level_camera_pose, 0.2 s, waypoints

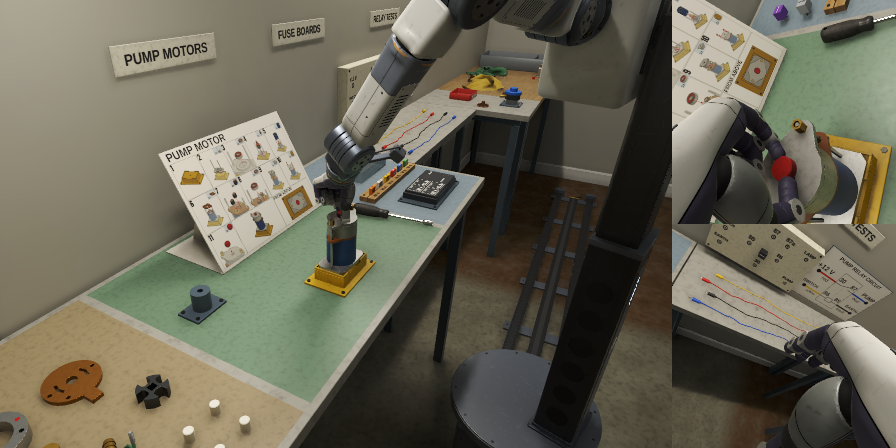R 712 111 1578, 0 100 0, -73 0 69, 96, tips 15 -12 123, 21 106 124, 4 106 125, -13 107 122, -28 104 102. L 12 462 878, 0 100 0, 26 0 -97, 8, tips 18 -30 107, 18 -62 108, 6 -45 63, -10 -43 56, -22 -42 51. Camera 608, 0 48 88, 100 0 0
R678528645500600500427500569096t500500500i500500500m500500500r500500500l500500500 L503616470500600500526500403008t500500500i500500500m500500500r500500500l500500500

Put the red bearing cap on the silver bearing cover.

R678528644 L503616470500600500526500403000t500498499i501503499
